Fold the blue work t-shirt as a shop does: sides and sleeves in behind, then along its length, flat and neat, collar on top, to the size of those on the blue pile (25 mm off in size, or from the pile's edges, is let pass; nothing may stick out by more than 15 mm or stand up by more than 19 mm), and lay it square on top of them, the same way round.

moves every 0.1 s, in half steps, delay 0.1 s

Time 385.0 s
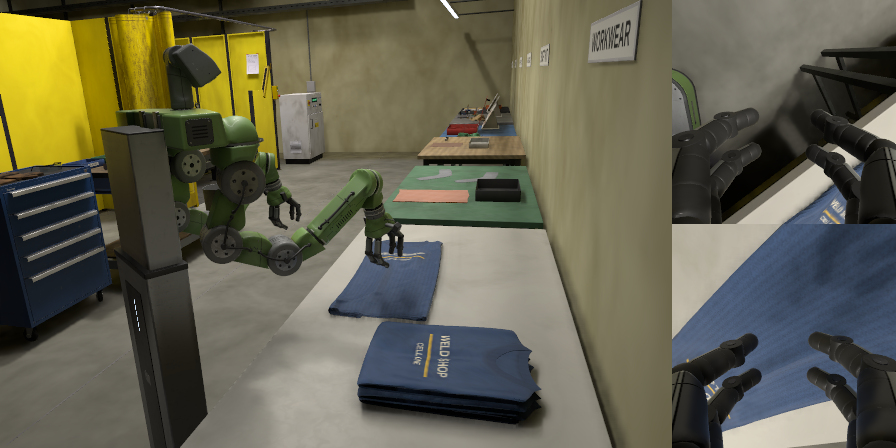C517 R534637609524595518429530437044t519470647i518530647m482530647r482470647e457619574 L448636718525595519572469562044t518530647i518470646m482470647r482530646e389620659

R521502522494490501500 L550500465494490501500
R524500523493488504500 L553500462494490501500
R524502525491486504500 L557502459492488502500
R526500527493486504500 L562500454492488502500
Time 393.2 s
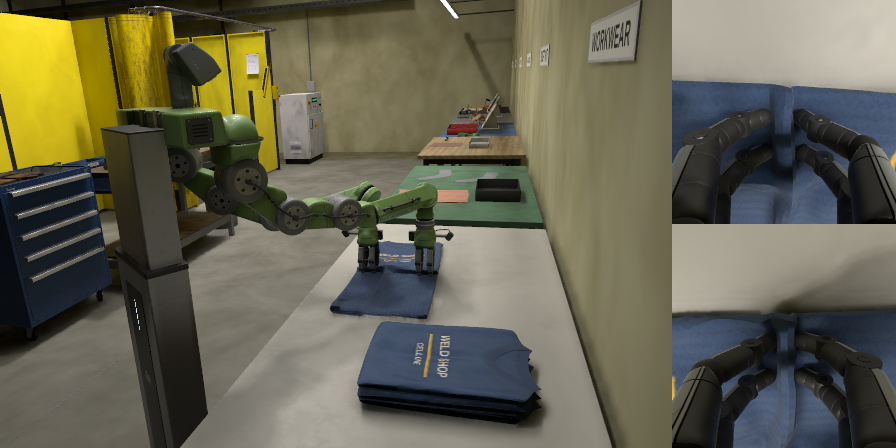C517 R566662640500600500474500404013t519488647i518517647m482517646r482485647e499598602 L521662653500600500526500596017t518515647i518482647m482483647r482519647e444609648

Rt500505500i500494500r500505500 Lt500494500i500506500m500506500r500495500
Rt500505500i500494500m500495500r500506500 Lt500493499i500506499m500507499r500495500
Rt500505500i500493499m500494500r500506500 Lt500493499i500507499m500507499r500494500
R498504500t500506499i500497498r500507499 L496506501t500498499i500507499m500508499r500494499
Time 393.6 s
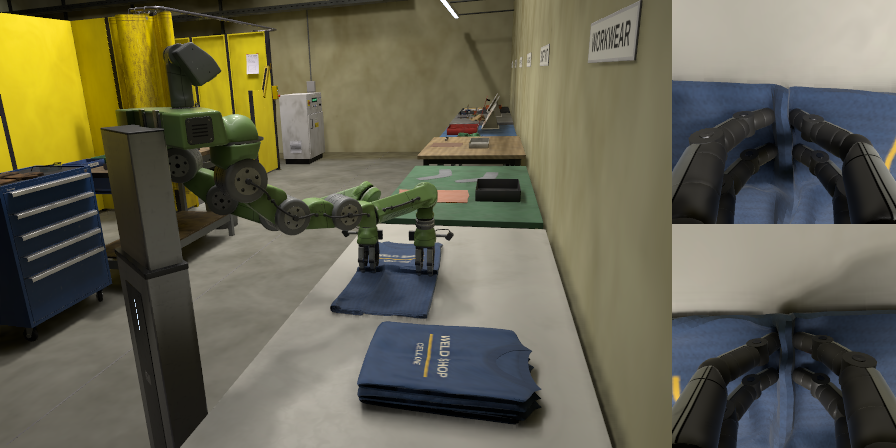C517 R566662640500600500473500404007t519492647i518515648m482515647r482487648e499598602 L521662653500600500526500596010t518510648i518484647m482487648r482515647e444609648

Rt500507499i500497498m500493499r500508498 Li500502499m500502499r500493499
Rt500502499m500492499r500509499 Lt500497498i500504498m500504498r500496498
R496504499i500497499m500497499r500508499 Lt500487495i500516493m500516492r500484493
Rt500503498m500495498r500504498 Lt500479490i500529486m500529485r500473486
